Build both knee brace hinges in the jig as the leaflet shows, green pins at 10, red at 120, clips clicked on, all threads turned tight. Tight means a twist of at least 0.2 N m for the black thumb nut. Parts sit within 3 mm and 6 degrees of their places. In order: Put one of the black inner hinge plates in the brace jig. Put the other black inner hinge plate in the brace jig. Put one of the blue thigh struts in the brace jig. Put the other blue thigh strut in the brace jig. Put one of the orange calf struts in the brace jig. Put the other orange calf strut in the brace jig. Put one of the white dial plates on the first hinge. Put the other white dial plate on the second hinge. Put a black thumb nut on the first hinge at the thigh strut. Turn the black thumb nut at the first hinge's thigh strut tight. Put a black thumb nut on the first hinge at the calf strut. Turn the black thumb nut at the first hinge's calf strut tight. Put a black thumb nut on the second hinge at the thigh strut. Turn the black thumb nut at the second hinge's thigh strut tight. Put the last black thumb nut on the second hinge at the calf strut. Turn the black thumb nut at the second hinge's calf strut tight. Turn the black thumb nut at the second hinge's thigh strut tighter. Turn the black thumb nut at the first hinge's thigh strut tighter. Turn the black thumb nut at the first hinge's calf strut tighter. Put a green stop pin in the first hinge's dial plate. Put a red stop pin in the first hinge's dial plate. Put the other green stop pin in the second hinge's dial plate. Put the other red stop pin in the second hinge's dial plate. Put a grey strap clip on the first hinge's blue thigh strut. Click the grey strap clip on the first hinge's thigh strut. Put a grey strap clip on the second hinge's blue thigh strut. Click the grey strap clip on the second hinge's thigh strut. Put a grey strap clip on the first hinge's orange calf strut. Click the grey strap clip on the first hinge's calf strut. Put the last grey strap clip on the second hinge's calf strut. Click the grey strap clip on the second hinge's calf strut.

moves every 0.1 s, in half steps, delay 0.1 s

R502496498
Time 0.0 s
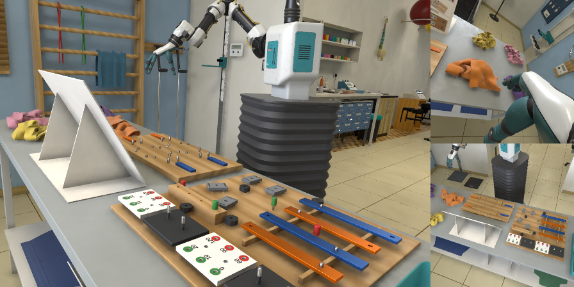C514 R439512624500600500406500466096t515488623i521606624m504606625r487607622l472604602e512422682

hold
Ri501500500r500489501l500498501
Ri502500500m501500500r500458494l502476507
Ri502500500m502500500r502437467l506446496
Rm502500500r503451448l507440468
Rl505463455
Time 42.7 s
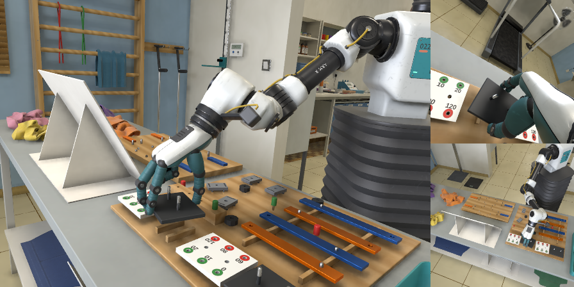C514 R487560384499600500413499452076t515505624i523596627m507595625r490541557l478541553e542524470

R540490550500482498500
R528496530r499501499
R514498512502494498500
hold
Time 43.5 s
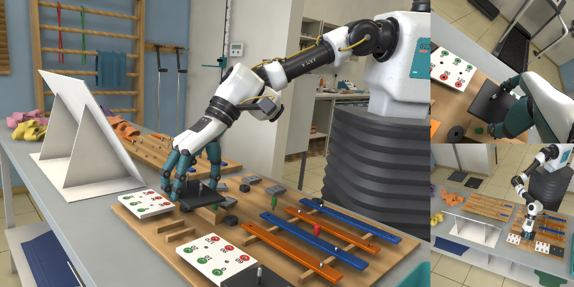C514 R494558393500600500419500441076t515505624i523596627m507594625r490542556l478542551e531513488

B493500493
B480499482
B465499469
B454499458
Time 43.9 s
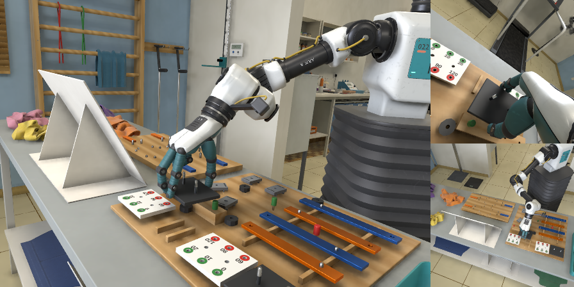C514 R491559402500600501417500444076t515505624i523596627m507594625r490542556l478542551e531513494

B444499449
B437499443
B435499441
B437500442
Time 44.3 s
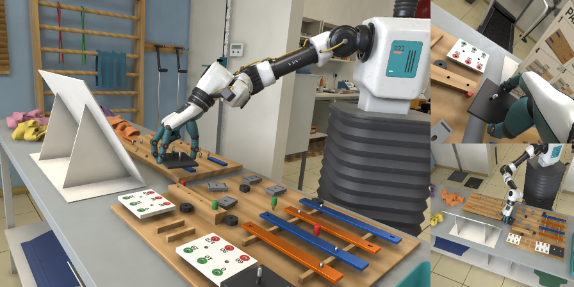C514 R479558452500600501410500457076t515505624i523596627m507594625r490542556l478542551e531511533

Rt499517500r500501500 B443500447
B451500454
B463499465
B476499478
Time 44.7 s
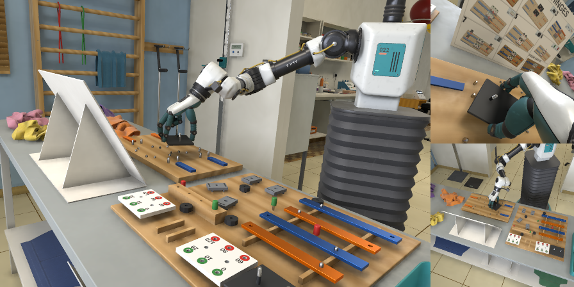C514 R475558500500600500405500470076t514504625i523596627m507594625r490543556l478542551e540513574

hold
hold
hold
hold
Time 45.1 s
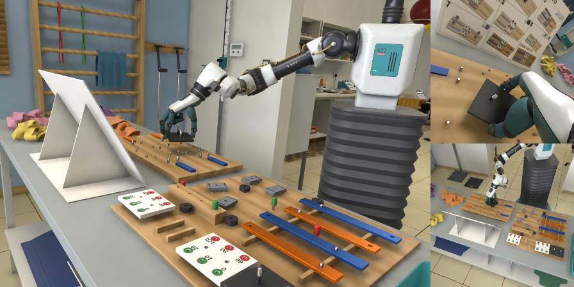C514 R475558508500600500404500473076t514504625i523596627m507594625r490543556l478542551e543514583

hold
hold
hold
hold
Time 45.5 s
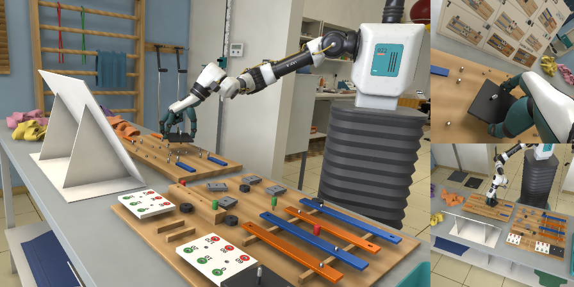C514 R475558508500600500404500473076t514504625i523596627m507594625r490543556l478542551e542513584

hold
R489496496500492500500
R473496495500482500500
R452496491500472500500
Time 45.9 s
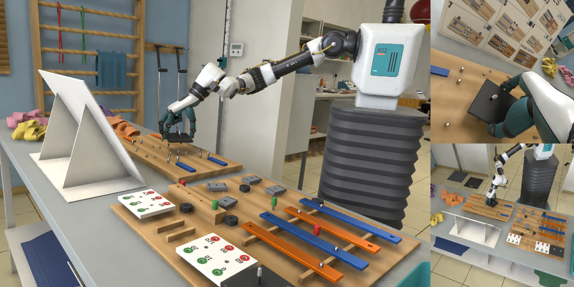C514 R473558507500600501405500469076t514504625i523596627m507594625r490543556l478542551e542513583

R439496487500464500500
R432496484500460500500
R432498484498460500500
R449510487498468502500
